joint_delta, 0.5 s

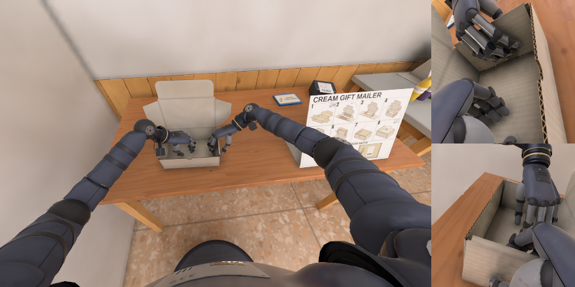R joints 60 28 -71 63 118 -73 -57, 520 -69 816, -38 22 -90, 12 97 19, 16, tips 17 35 123, 21 65 125, 5 66 125, -13 68 121, -27 69 109. L joints 39 26 -43 86 66 -68 -35, 550 78 796, 1 -4 -100, -35 93 -4, 28, tips 16 -31 122, 21 -74 125, 4 -74 125, -12 -75 121, -27 -76 109. Torso joints 663. Base. Head -7 51. Camera 119 -10 1370, 63 -8 -77, -12 -99 0

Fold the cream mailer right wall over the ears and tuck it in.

R483480501450501496475499t499502499i500500500m500501500r500500500l500501500 L498493488471490500487533t499531502i499498501m500497501r500500500l500500500 T498 B500500500
